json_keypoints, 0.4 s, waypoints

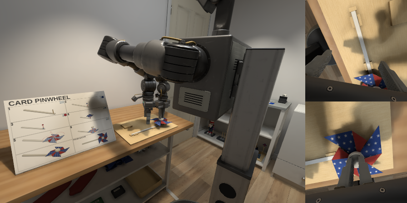R 388 -101 76, 1 0 -100, -14 -99 0, 12. L 387 49 105, 0 1 -100, 79 -61 0, 100. Base. Camera -168 638 458, 63 -72 -29, -74 -67 5
{"right": {"points": [386.6, -100.7, 196.3, 390.0, -85.1, 76.3, 385.6, -116.7, 76.3]}, "left": {"points": [386.0, 48.0, 224.8, 433.9, 12.0, 104.7, 339.1, 85.9, 104.9]}, "base": [0.0, 0.0, 0.000]}

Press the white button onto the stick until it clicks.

{"right": {"points": [392.1, -120.0, 226.5, 394.7, -104.2, 106.5, 390.3, -135.8, 106.5]}, "left": {"points": [388.5, 48.0, 224.5, 436.1, 11.9, 104.3, 341.2, 85.9, 104.8]}, "base": [0.2, 0.0, 0.000]}
